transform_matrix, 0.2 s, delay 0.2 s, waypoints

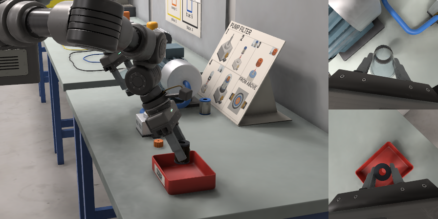R 460 -456 76, 41 -21 -89, -45 -89 0, 37. L 433 165 92, 43 -11 -90, -70 -66 -25, 57. Base. Camera 138 -1658 596, 21 93 -31, 97 -23 -1
right matrix: 0.791 -0.451 0.415 0.460 -0.399 -0.893 -0.208 -0.456 0.464 -0.001 -0.886 0.076; gripper: 0.037
left matrix: 0.567 -0.703 0.429 0.433 -0.739 -0.665 -0.112 0.165 0.364 -0.254 -0.896 0.092; gripper: 0.057
base: 0.000 0.000 0.000

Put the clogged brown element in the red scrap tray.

right matrix: 0.792 -0.446 0.417 0.459 -0.396 -0.895 -0.206 -0.456 0.465 -0.002 -0.885 0.032; gripper: 0.031
left matrix: 0.571 -0.702 0.427 0.433 -0.736 -0.667 -0.112 0.165 0.364 -0.250 -0.897 0.092; gripper: 0.048
